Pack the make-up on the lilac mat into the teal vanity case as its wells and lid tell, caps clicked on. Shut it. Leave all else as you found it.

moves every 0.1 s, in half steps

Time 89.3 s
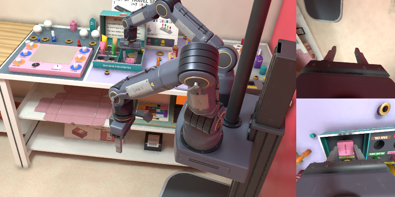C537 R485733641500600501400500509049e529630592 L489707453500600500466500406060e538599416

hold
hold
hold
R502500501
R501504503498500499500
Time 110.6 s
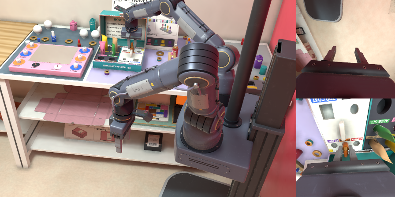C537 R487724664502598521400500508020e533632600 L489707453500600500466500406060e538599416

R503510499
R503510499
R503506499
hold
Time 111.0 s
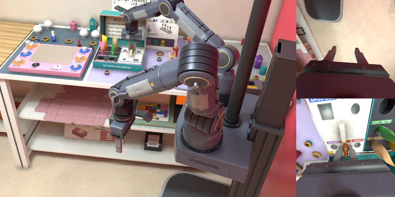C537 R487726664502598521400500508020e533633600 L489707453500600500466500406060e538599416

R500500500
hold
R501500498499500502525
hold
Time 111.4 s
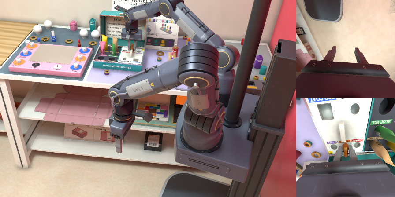C537 R487726664501598520400500508020e533633600 L489707453500600500466500406060e538599416

hold
hold
hold
R502498501
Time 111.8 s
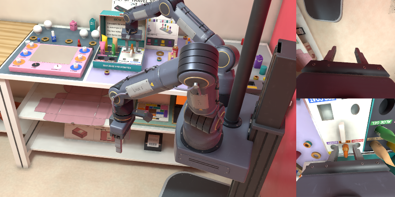C537 R487727663501598520400500508045e533633600 L489707453500600500466500406060e538599416

hold
R503486499
R503470499502500501500
R504454501502498501500
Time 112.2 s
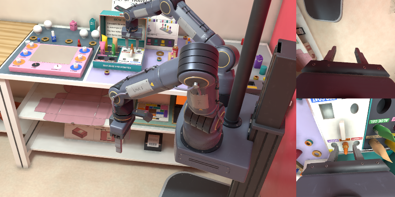C537 R487723664501598521400499508045e534631600 L489707453500600500466500406060e538599416

R510446499
R536446504503486499500
R571458508507470500500
R603470515509458501500
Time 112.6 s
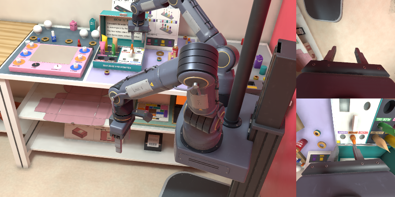C537 R497713665497597524400499493045e541621598 L489707453500600500466500406060e538599416

R619484516511452502500
R623492516512448503500
R626494516512446503500
R626494516511446502500
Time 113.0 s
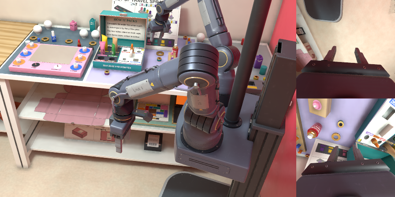C537 R523711669485595529410499456045e564607601 L489707453500600500466500406060e537599416

R624494515509448504500
R618494513510450507500
R606494510507454507500
R578502508507466504500
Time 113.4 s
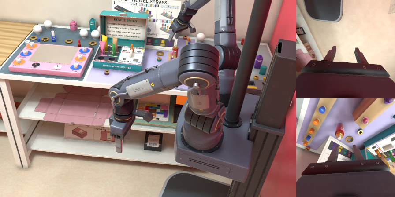C537 R547710671471592527431499428045e588603604 L489707453500600500466500406060e537599416

R548516507503480502500
R521518502500490500500
R507508500500496500500
hold
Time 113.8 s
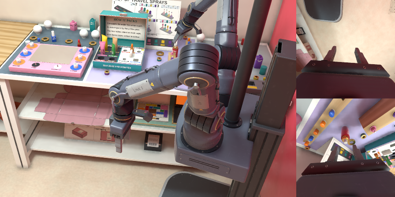C537 R551713672468591526436500423045e593605606 L489707453500600500466500406060e537599416

hold
R501514498
R500532500
R500548500
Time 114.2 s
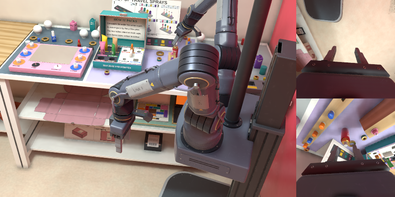C537 R551718672468591526436500423045e593607608 L489707453500600500466500406060e537599416

R498554499
R498550499501500498500
R500540500
R500530500
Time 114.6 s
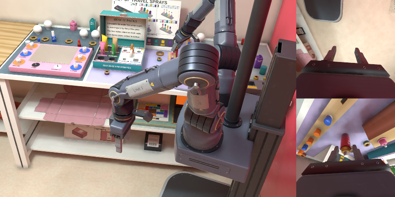C537 R550728672469591526436500423045e592612614 L489707453500600500466500406060e537599416

R500524500
R500512500
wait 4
R501498498500500500493
hold
hold
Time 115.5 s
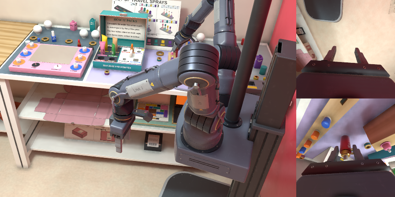C537 R550731672469591526436500423045e591614616 L489707453500600500466500406060e537599416

hold
hold
R503498499500500500493
hold
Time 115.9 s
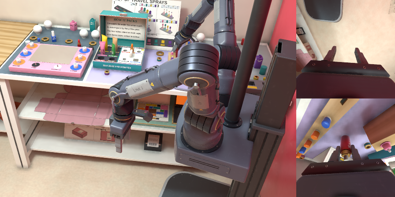C537 R550731672469591526436500423034e591614616 L489707453500600500466500406060e537599416

R503498499500500500493
R501498498
R501498498500500500493
R499488497
R496468495499502502500
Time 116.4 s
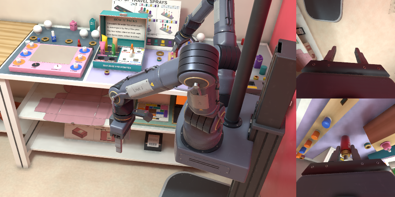C537 R550730672469592526436500423033e591614615 L489707453500600500466500406060e537599416

R476450482
R444440461500502500500
R418436446500504500500
R403432436500504500500
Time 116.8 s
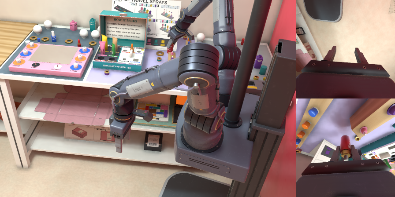C537 R539718666469591527434500425033e585606606 L489707453500600500466500406060e537599416

R395434434500504500500
R390440435500504500500
R381452441500506500500
R373462445500506500500
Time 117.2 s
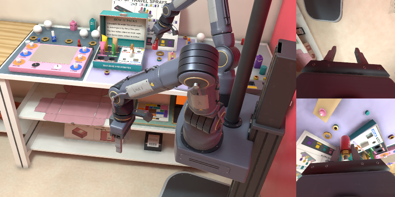C537 R515706653471592528431500427033e573600595 L489707453500600500466500406060e537599416

R372478452499506502500
R368488454501506503500
R365498462501506503500
R366506472500506500500
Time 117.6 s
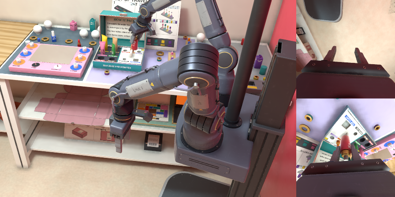C537 R487703643472591529428500431033e554604588 L489707453500600500466500406060e537599416

R366516482500506500500
R362528491502506501500
R369536503501506503500
R382540511
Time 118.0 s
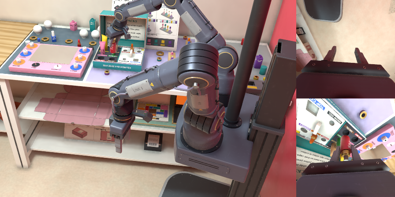C537 R458709641474592530425500434033e533620586 L489707453500600500466500406060e538599416

R409540512501504503500
R447536508
R478524505
R495512504
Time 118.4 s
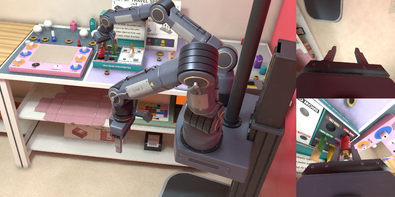C537 R444717643474591531423500436033e523635587 L489707453500600500466500406060e538599416

R501502503500500500500
hold
hold
R503500499
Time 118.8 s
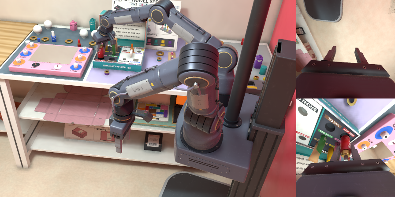C537 R444717643474591531423500436033e523636588 L489707453500600500466500406060e538599416

R503504499
R503508499
R504510501
R504510501
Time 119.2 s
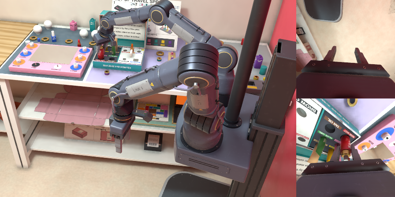C537 R444719643474591531423500436033e523637588 L489707453500600500466500406060e538599416

R503510499
R502510501
R502508501
R502508501
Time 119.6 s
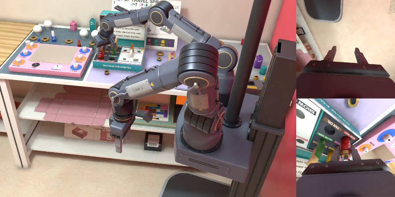C537 R444722643474591531423500436033e522638588 L489707453500600500466500406060e538599416

R501508498
R503510499
R503510499
R503510499
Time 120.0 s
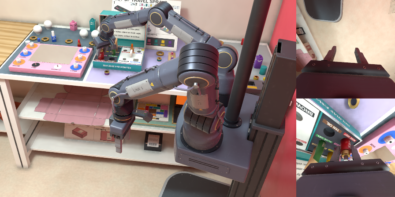C537 R444724643474591531423500436033e522639588 L489707453500600500466500406060e538599416

R503510499
R502506501
R502502501
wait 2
R503500499500500500512
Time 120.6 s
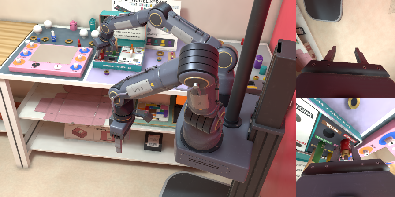C537 R444726643474591531423500436033e521640588 L489707453500600500466500406060e538599416

hold
hold
hold
hold
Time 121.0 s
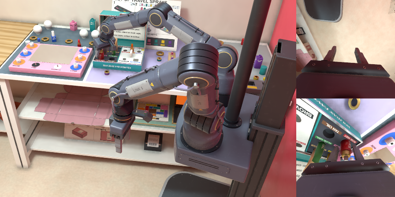C537 R444726643474591531423500436045e521640588 L489707453500600500466500406060e538599416

hold
R502488501
R502472501
R501456498
R502450497
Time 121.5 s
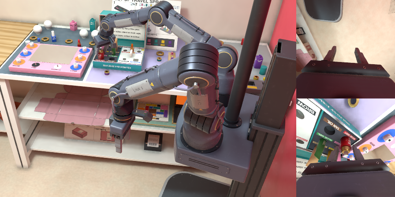C537 R444721643474591531423500436045e522638588 L489707453500600500466500406060e538599416

R511444502
R524436506
R555440515
R592456524500502500500
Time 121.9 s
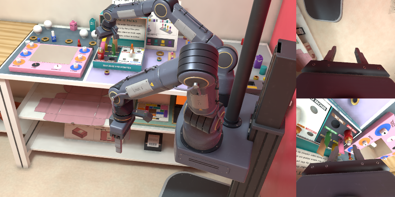C537 R449709645474591531423500436045e528628588 L489707453500600500466500406060e538599416

R618472532
R628488534500502500500
R630498535
R629500537
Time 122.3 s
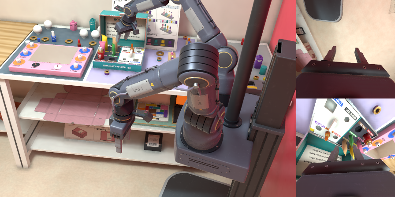C537 R476705652474591532423500437045e544612591 L489707453500600500466500406060e538599416

R630500535498502499500
R635500536498504499500
R630500535
R630500535501502498500
